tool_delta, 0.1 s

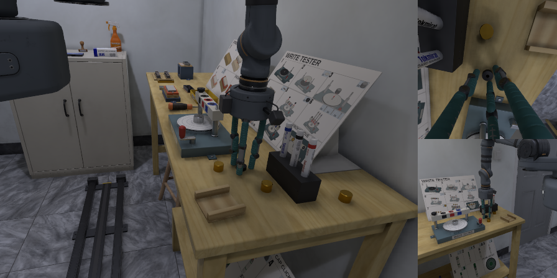R 104 330 570, -1 100 0, -30 0 -95, 39. Base. Camera 348, 2 42 91, 100 -6 0

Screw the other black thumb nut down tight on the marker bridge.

R500500500500500500462 B500500500
